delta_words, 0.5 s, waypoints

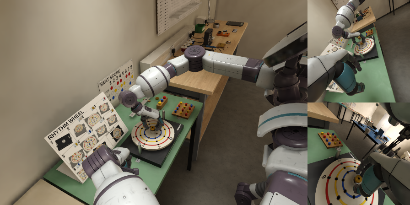R -40 820 866, 1 100 0, 100 -1 -2, 36, tips 21 30 153, 34 86 154, 9 86 154. L -145 708 482, -1 100 0, -5 0 -100, 42, tips 22 -27 153, 34 -89 154, 9 -89 154. Base. Camera 923, -2 60 80, 100 4 0

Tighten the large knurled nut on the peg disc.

R left 1 away 1 tipaway 0 close 17t500507500i500492500m500492500 L right 0 open 1t500500500i500500500m500499500 B500500500
